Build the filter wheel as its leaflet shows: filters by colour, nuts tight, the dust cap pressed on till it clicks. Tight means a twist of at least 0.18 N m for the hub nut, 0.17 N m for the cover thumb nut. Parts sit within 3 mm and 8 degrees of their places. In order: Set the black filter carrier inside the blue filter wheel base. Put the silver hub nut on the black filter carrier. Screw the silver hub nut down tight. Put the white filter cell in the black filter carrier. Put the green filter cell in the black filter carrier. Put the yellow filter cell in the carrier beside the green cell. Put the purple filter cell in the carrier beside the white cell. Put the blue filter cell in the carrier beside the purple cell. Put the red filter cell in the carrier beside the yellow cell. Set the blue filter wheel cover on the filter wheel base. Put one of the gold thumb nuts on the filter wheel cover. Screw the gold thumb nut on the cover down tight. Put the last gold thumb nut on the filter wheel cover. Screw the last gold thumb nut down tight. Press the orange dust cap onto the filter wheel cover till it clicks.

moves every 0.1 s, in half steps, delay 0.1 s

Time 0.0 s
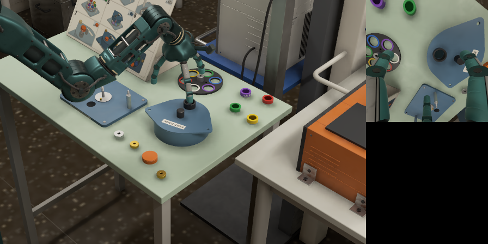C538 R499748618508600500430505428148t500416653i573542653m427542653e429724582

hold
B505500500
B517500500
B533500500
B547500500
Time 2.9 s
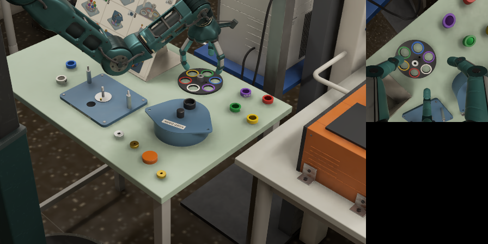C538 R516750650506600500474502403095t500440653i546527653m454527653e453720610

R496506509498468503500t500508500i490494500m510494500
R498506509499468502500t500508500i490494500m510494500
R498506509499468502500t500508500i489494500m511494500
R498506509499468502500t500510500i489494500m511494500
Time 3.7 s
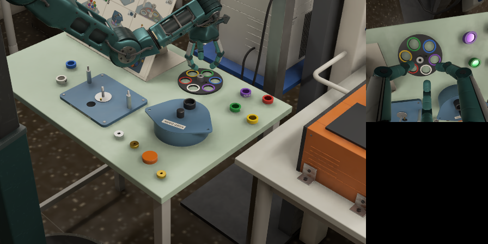C538 R515753653503600500522500402046t500464653i525515653m475515653e459714612

R497508510499468502500t500503499i494496498m506496498
R497506510499468502500t500509496i485492494m515492494
R497504510499468502500t500502500i499499500m501499500
R497502510500468503500t500508498i495497498m505497498
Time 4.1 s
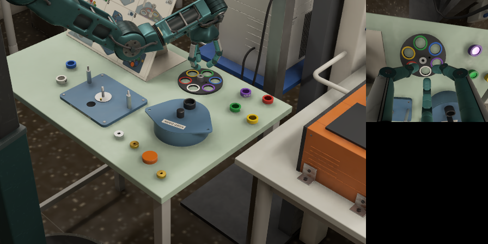C538 R514755655502600500544499410024t500474651i515509650m485509650e461710614

R497502510500468503500t500498502i507504503m493504503
R497504508499468502500t500500501
R498506509500468500500
R498512506502470501500
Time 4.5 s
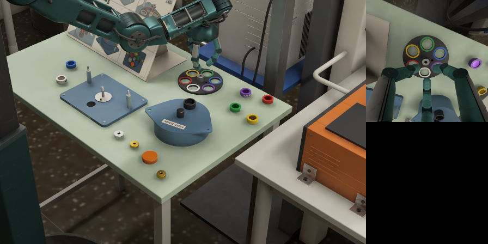C538 R514756657501600500564500423033t500474652i521512652m479512652e465705617

R498516506500476503500
R498516503499484502500
R500512503498490499500
R500508500
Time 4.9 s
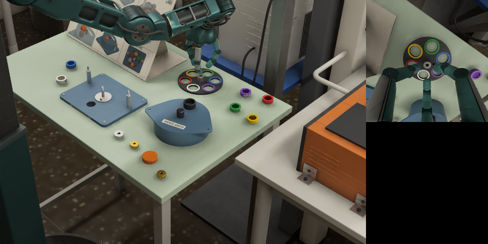C538 R514759658500600500573500432034t500475652i522512653m478512653e466702619

hold
hold
hold
R500514500
R502530501
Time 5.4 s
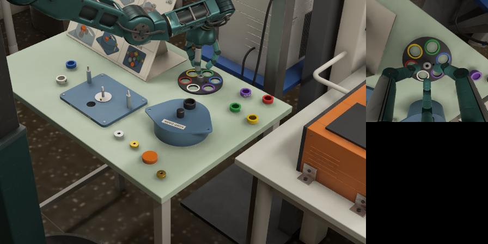C538 R514759658500600500574500432034t500475652i522512653m478512653e466702619

R502540501
R500540500t500503500i498499500m502499500
R500530500t500503499i496498498m504498498
R500518500502500501500t500507497i491495496m509495496
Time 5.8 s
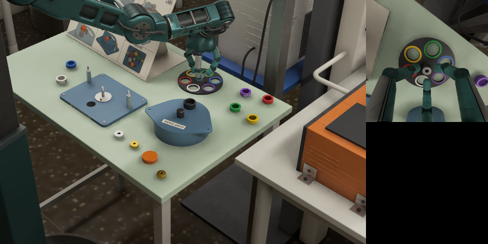C538 R514767658500600500574500432032t500476652i521512653m479512653e467701619

Rt500501499i498499499m502499499
Rt500503499i496498499m504498499
R500500500t500505499i493496498m506496498
Rt500511496i486492493m514492493
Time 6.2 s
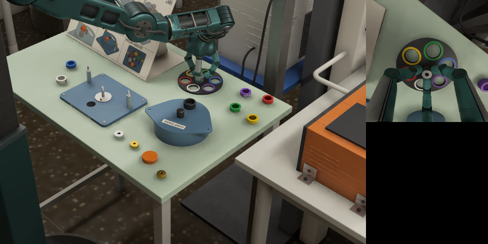C538 R514769658500600500574501432021t500480651i516509650m484509650e468700619

Rt500517492i479488487m521488487
Rt500517490i478487484m522487484
Rt500517491m522488485
Ri479488485
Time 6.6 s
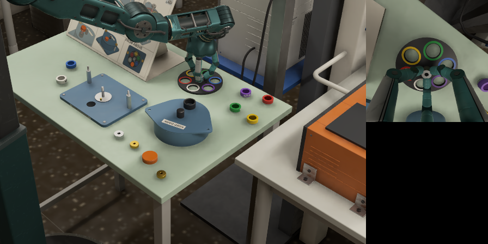C538 R514769658500600500574501432015t500483650i513508650m487508649e468700619

hold
hold
R500496500
R500492500
R500488500
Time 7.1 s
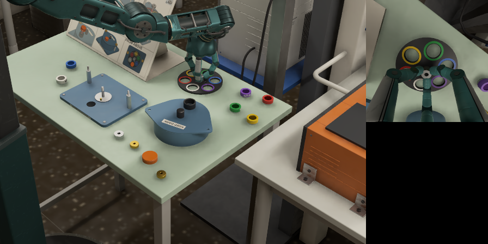C538 R514768658500600500574501432015t500483650i513507649m487508649e468700619

R500488500500506500500
R500492500500536500500
R500496500498570499500
R498498499500588500500
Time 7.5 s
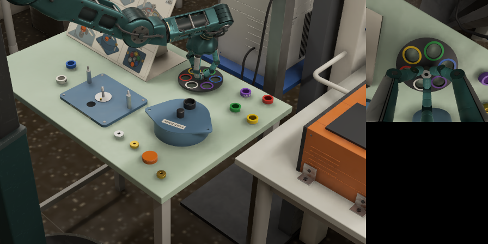C538 R514767658500600500555500416015t500483650i513507649m487508649e463707616

R498498499500592500500
R498498499500592500500
R499498502500592500500
R499500502500592500500
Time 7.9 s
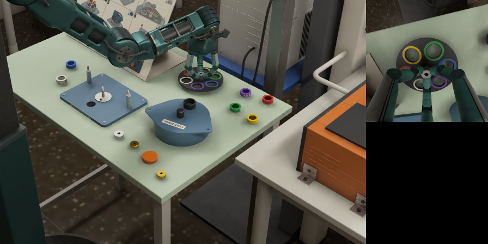C538 R514767658500600500491500400015t500483650i513507649m487508649e453719613

R497500500500592500500
R497498500501592498500
R499498502501586498500
R500504500500554500500
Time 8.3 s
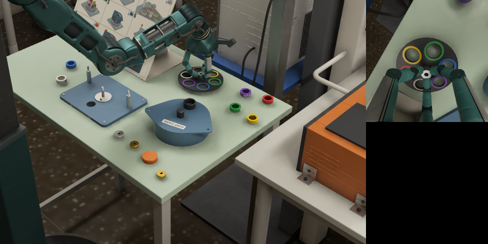C538 R514767658500600501433500426015t500483650i513507649m487507649e446724613

R500510500t500518490i480488486m520488486
R498512499
R497508500498500499500
hold
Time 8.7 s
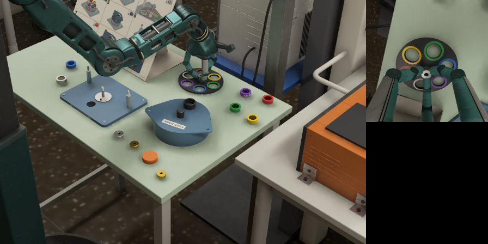C538 R514769658500600500426500432015t500483650i513507649m487508649e445725614

hold
R500500500
hold
Rt500513493i485490490m515490490
Rt500505498i495497497m506497497
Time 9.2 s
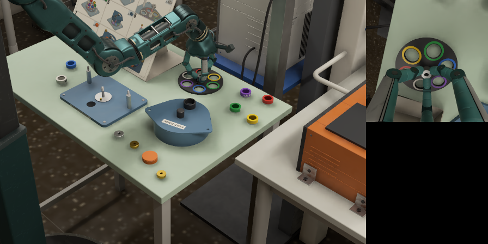C538 R514769658500600500426500432015t500483650i513508650m487508650e445725614

Rt500499500i501500500m499500500
Rt500499500
Rt500498500i501501500m499501500
Rt500498500i501501500m499501500
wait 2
R500500500500494500500t500501500
